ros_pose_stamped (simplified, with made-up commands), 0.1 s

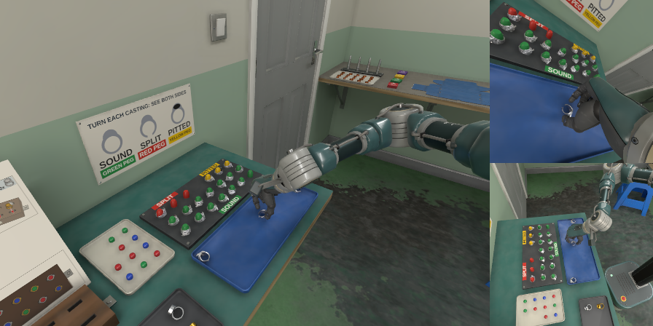R 513 -236 28, -1 0 -100, 84 -54 0, 18, tips 15 24 124, 15 70 126, 7 44 74, -9 41 66, -21 39 59. Base. Camera 322 292 550, 35 -76 -55, -90 -43 1
pose: {position: {x: 0.5127, y: -0.2362, z: 0.0278}, orientation: {x: -0.877, y: -0.480, z: 0.003, w: 0.001}}
gripper: {position: 0.0185}
thumb: {thumb_x: 0.0148, thumb_y: 0.0235, thumb_z: 0.1243}
index: {index_x: 0.0152, index_y: 0.0701, index_z: 0.1257}
middle: {middle_x: 0.0065, middle_y: 0.0440, middle_z: 0.0743}
ring: {ring_x: -0.0095, ring_y: 0.0406, ring_z: 0.0662}
little: {little_x: -0.0214, little_y: 0.0389, little_z: 0.0594}
base: {forward: 0.0000, left: 0.0000, turn_left: 0.000}

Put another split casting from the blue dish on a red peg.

pose: {position: {x: 0.5129, y: -0.2364, z: 0.0201}, orientation: {x: -0.877, y: -0.480, z: 0.002, w: 0.002}}
gripper: {position: 0.0181}
thumb: {thumb_x: 0.0149, thumb_y: 0.0235, thumb_z: 0.1243}
index: {index_x: 0.0152, index_y: 0.0700, index_z: 0.1257}
middle: {middle_x: 0.0065, middle_y: 0.0440, middle_z: 0.0736}
ring: {ring_x: -0.0095, ring_y: 0.0406, ring_z: 0.0664}
little: {little_x: -0.0213, little_y: 0.0388, little_z: 0.0594}
base: {forward: 0.0000, left: -0.0001, turn_left: 0.000}
